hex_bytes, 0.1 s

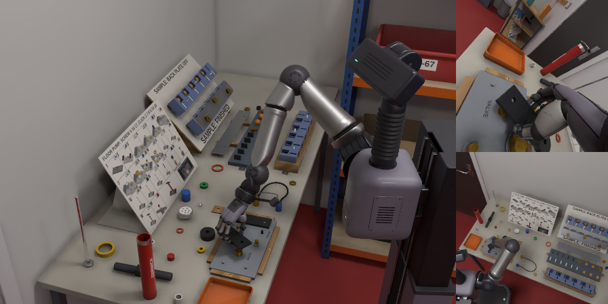R 19 1056 1218, 0 100 -1, -79 -1 -62, 39, tips 13 9 104, 18 61 105, 4 61 105, -11 60 102. Base. Camera 1126, 0 53 85, 100 0 0

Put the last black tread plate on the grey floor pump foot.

848847817805801710B23800800800800800800800800800800800800800800800
